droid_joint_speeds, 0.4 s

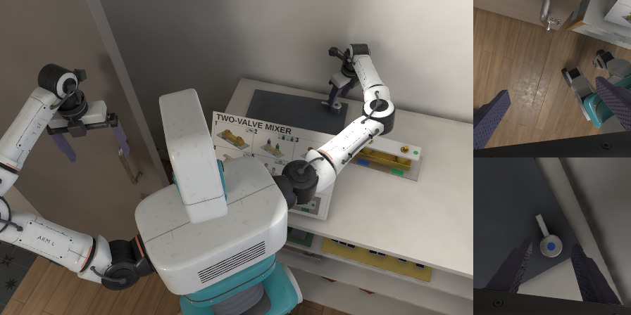R joints 94 78 -103 58 -78 73 147, 458 -653 83, 20 4 -98, 20 -98 0, 58. L joints 157 38 -113 96 -38 106 -144, 330 190 444, 0 0 -100, -34 -94 0, 128. Torso joints 395. Base. Camera -458 91 1337, 55 -19 -81, -43 -90 -8

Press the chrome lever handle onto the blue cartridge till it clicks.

[-0.14, -0.04, -0.02, -0.04, 0.08, -0.14, -0.04, 0.54, 0.00, 0.00, 0.00, 0.00, 0.00, 0.00, 0.00, 0.00, 0.000, 0.000, 0.000, 0.000]
